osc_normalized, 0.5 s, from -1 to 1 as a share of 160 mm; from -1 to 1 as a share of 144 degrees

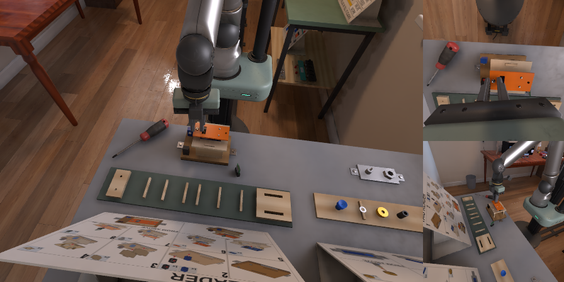R 467 -30 866, 0 0 -100, -14 99 0, 14. Camera 874 52 1359, -59 -6 -80, -14 99 3

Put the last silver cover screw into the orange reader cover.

[0.133, -0.134, 0.148, 0.004, -0.013, 0.115, 0.67]
